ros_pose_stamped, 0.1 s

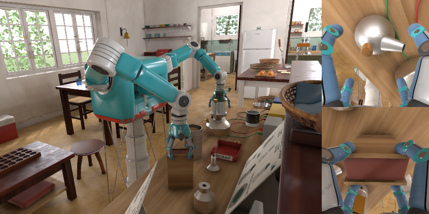R 436 -248 160, 1 0 -100, -98 21 -1, 78, tips 0 -47 123, 45 0 123, 0 44 123, -42 0 122. L 321 543 115, 0 0 -100, 96 28 0, 118, tips 0 66 123, 65 0 123, 0 -65 123, -65 0 123. Base. Camera 813 -929 587, -53 79 -29, 84 55 -4
right_pose: {position: {x: 0.4356, y: -0.2480, z: 0.1605}, orientation: {x: -0.628, y: 0.778, z: -0.002, w: 0.002}}
right_gripper: {position: 0.0777}
right_thumb: {thumb_x: 0.0000, thumb_y: -0.0472, thumb_z: 0.1228}
right_index: {index_x: 0.0450, index_y: 0.0000, index_z: 0.1226}
right_middle: {middle_x: 0.0000, middle_y: 0.0439, middle_z: 0.1225}
right_ring: {ring_x: -0.0423, ring_y: 0.0000, ring_z: 0.1225}
left_pose: {position: {x: 0.3206, y: 0.5428, z: 0.1152}, orientation: {x: 0.601, y: 0.799, z: -0.001, w: 0.000}}
left_gripper: {position: 0.1179}
left_thumb: {thumb_x: 0.0000, thumb_y: 0.0661, thumb_z: 0.1235}
left_index: {index_x: 0.0655, index_y: 0.0000, index_z: 0.1233}
left_middle: {middle_x: 0.0000, middle_y: -0.0652, middle_z: 0.1232}
left_ring: {ring_x: -0.0655, ring_y: 0.0000, ring_z: 0.1233}
base: {forward: 0.0000, left: 0.0000, turn_left: 0.000}

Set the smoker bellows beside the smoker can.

right_pose: {position: {x: 0.4352, y: -0.2464, z: 0.1731}, orientation: {x: -0.629, y: 0.778, z: -0.003, w: 0.002}}
right_gripper: {position: 0.0626}
right_thumb: {thumb_x: 0.0000, thumb_y: -0.0242, thumb_z: 0.1185}
right_index: {index_x: 0.0067, index_y: 0.0000, index_z: 0.1101}
right_middle: {middle_x: 0.0000, middle_y: 0.0071, middle_z: 0.1102}
right_ring: {ring_x: -0.0072, ring_y: 0.0000, ring_z: 0.1100}
left_pose: {position: {x: 0.3205, y: 0.5428, z: 0.1153}, orientation: {x: 0.601, y: 0.799, z: -0.001, w: 0.000}}
left_gripper: {position: 0.1181}
left_thumb: {thumb_x: 0.0000, thumb_y: 0.0660, thumb_z: 0.1235}
left_index: {index_x: 0.0653, index_y: 0.0000, index_z: 0.1231}
left_middle: {middle_x: 0.0000, middle_y: -0.0655, middle_z: 0.1231}
left_ring: {ring_x: -0.0653, ring_y: 0.0000, ring_z: 0.1231}
